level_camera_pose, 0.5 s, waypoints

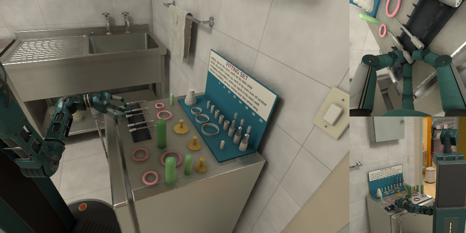R -229 553 755, 76 60 27, -56 80 -20, 21, tips 0 -19 153, 16 9 152, -16 9 153. Base. Camera 588, 1 61 79, 100 -2 0
R443638439576560527444580480021t500500500i500500500m500500500 B500500500

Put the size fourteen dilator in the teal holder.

R444639439575559528444580479017t500504500i498499500m503499500
